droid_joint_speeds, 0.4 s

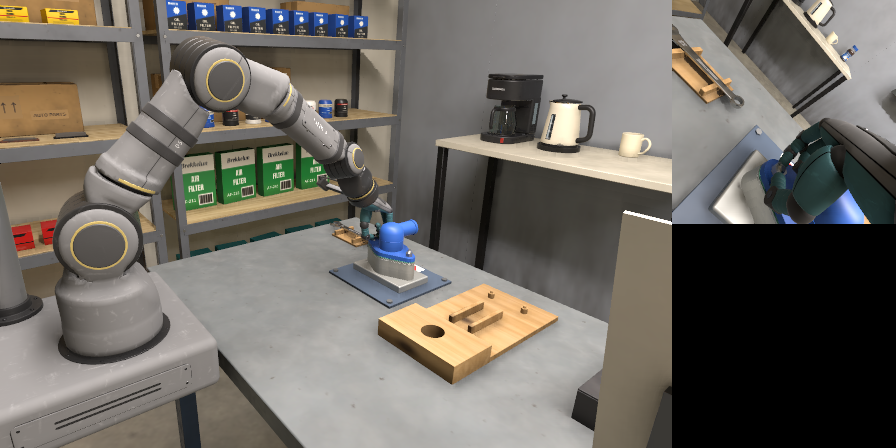R joints 12 32 18 97 -30 18 26, 595 31 892, -1 1 -100, 100 0 -1, 3, tips 14 27 90, 16 49 92, 6 37 63. Torso joints 513. Base. Camera -43 -661 1266, 57 75 -34, 80 -60 2

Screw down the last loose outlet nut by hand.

[0.00, 0.00, 0.00, 0.00, 0.00, 0.00, 0.00, 0.89, -0.006, -0.017, 0.004, -0.001, 0.023, 0.004, 0.000, 0.000, 0.000, 0.000, 0.000, 0.000, 0.000]
